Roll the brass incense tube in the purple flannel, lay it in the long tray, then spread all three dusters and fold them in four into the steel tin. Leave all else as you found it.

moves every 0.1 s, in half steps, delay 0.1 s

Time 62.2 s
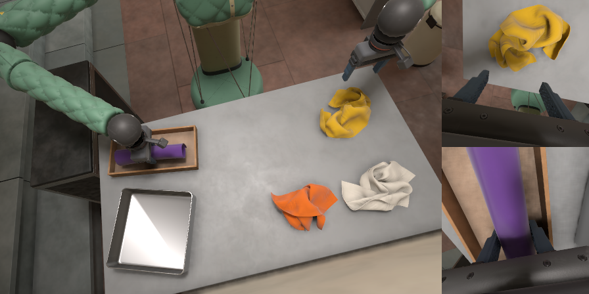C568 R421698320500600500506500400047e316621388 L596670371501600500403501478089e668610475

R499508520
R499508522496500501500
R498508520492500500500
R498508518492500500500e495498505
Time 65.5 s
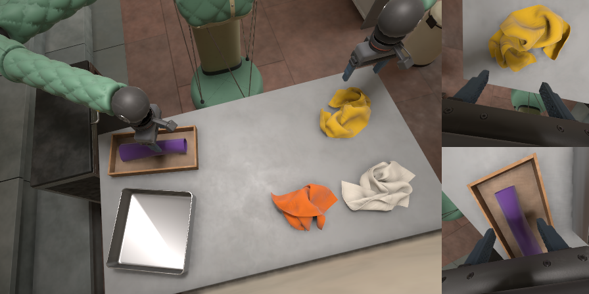C568 R434677326500600500491500400072e321614384 L596670371501600500402501478089e668610474

hold
hold
hold
hold
R521498509500508500497e521494480 L502498502
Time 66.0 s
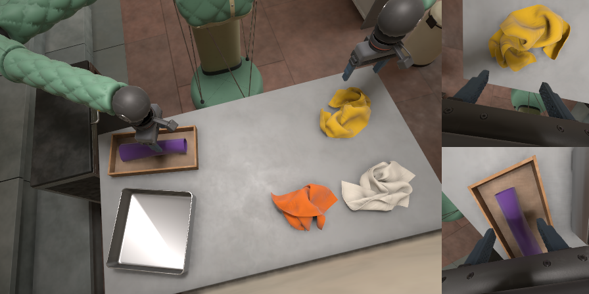C568 R434677326500600500491500400072e322613383 L596670371501600500403501478089e668610475

R544498516500514500494e536488467 L505498503500500500496
R571496522500522500500 L511500505
R587498524500528500496 L515502505500500500495
R596498528500530500500 L515502505
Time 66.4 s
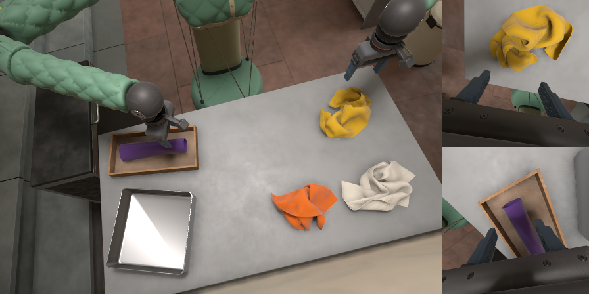C568 R445677329500600500479500402063e327611378 L597670372501600500403501478081e669611476

R594498527500530500496e575492441 L513502505500500500497
R594498527500530498500e578488444 L513500505
R595500526500530498496e587490444 L511498507500500500496
R595500526500532500500e586496446 L511500507
